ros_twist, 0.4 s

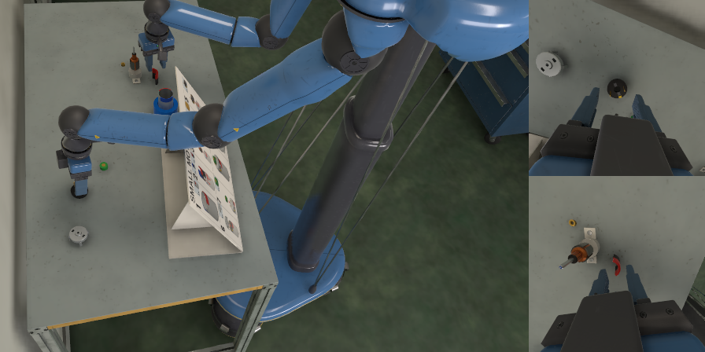R 484 -278 75, 4 -8 -100, -88 -47 0, 34. L 629 165 62, 11 4 -99, 39 -92 0, 62. Base. Camera 328 896 1198, -13 -57 -81, -99 0 16

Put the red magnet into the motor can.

right_twist: {linear: {x: -0.003, y: 0.000, z: -0.028}, angular: {x: 0.00, y: 0.00, z: -0.11}}
right_gripper: {position: 0.034}
left_twist: {linear: {x: 0.000, y: 0.000, z: 0.000}, angular: {x: 0.00, y: 0.00, z: 0.00}}
left_gripper: {position: 0.062}
cmd_vel: {linear: {x: 0.000, y: 0.000}, angular: {z: 0.000}}
